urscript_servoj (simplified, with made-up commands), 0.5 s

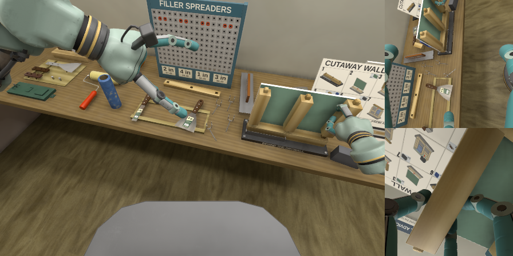R joints 76 77 -117 107 -9 -59 49, 549 -533 196, 91 -29 -31, 30 95 -1, 38, tips 0 -35 147, 18 15 144, -18 15 144. L joints 78 41 -48 128 -114 90 -111, 423 37 440, 22 -71 -67, -97 -20 -10, 142, tips 0 82 147, 71 -41 147, -71 -41 147. Torso joints 461. Base. Head 0 52. Camera 101 -2 690, 62 0 -78, 0 -100 0
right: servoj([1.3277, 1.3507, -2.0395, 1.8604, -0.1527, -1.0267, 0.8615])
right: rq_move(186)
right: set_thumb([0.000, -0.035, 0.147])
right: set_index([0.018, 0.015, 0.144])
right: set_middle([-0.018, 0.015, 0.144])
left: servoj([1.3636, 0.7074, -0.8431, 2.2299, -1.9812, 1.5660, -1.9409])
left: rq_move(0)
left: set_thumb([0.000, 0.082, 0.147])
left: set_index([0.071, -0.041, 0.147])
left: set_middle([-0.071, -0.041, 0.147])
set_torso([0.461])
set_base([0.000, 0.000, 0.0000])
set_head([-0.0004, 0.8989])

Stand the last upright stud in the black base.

right: servoj([1.2806, 1.3184, -2.0358, 1.8281, -0.1747, -1.0559, 0.9174])
right: rq_move(213)
right: set_thumb([0.000, -0.018, 0.141])
right: set_index([0.019, 0.004, 0.142])
right: set_middle([-0.019, 0.002, 0.142])
set_base([0.000, 0.000, 0.0002])
